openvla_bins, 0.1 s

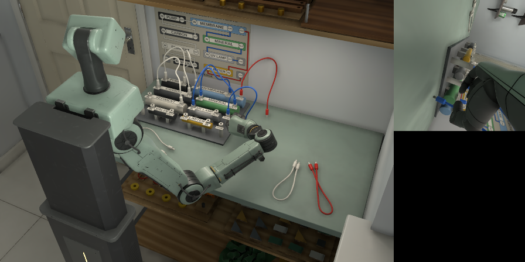R 198 -37 1847, 26 -31 91, -96 -17 22, 10, tips 22 36 129, 24 77 130, 8 52 90, -13 49 80. Base. Camera 1249, -4 -76 -65

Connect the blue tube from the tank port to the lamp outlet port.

129 130 133 132 124 124 23 128 128 128 128 128 128 128 128 128 128 128 128 128 128 128
